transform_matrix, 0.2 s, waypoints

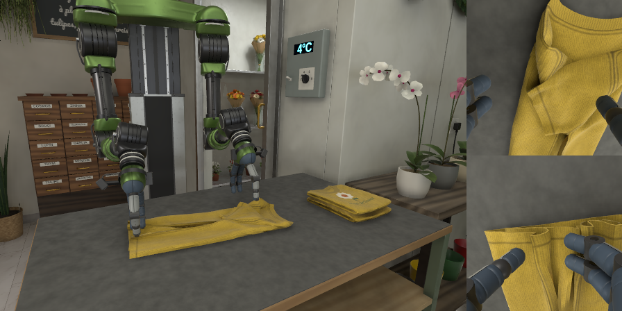R 596 -138 840, 16 1 -99, -98 7 -16, 39, tips 0 -28 146, 12 28 147, -12 28 147. L 539 182 872, 13 0 -99, 99 9 13, 104, tips 0 61 145, 12 -60 147, -12 -60 147. Base. Camera 1281 -147 1166, -91 35 -22, 36 93 1
right matrix: -0.073 -0.984 0.162 0.596 -0.997 0.075 0.006 -0.138 -0.018 -0.161 -0.987 0.840; gripper: 0.039; thumb: 0.000 -0.028 0.146; index: 0.012 0.028 0.147; middle: -0.012 0.028 0.147
left matrix: -0.087 0.987 0.133 0.539 0.996 0.088 0.003 0.182 -0.009 0.133 -0.991 0.872; gripper: 0.104; thumb: 0.000 0.061 0.145; index: 0.012 -0.060 0.147; middle: -0.012 -0.060 0.147
base: 0.000 0.000 0.000

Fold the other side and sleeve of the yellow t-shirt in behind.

right matrix: -0.073 -0.988 0.135 0.594 -0.997 0.074 0.002 -0.137 -0.012 -0.135 -0.991 0.852; gripper: 0.038; thumb: 0.000 -0.028 0.145; index: 0.012 0.027 0.147
left matrix: -0.088 0.990 0.106 0.545 0.996 0.088 -0.001 0.191 -0.010 0.106 -0.994 0.886; gripper: 0.105; thumb: 0.000 0.062 0.145; index: 0.012 -0.060 0.146; middle: -0.012 -0.061 0.146
